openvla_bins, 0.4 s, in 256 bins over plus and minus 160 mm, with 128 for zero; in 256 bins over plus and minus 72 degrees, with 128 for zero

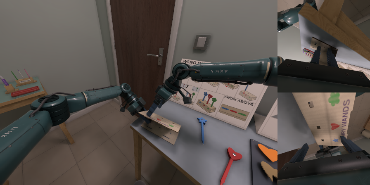R 79 81 469, -43 78 46, -55 18 -82, 108. L 54 145 519, 65 76 -4, 42 -31 86, 22. Base. Head 0 32. Camera 417, 0 -85 -53

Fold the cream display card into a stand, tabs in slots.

122 147 131 128 128 128 250 128 128 128 128 128 128 53 128 128 128 128 128
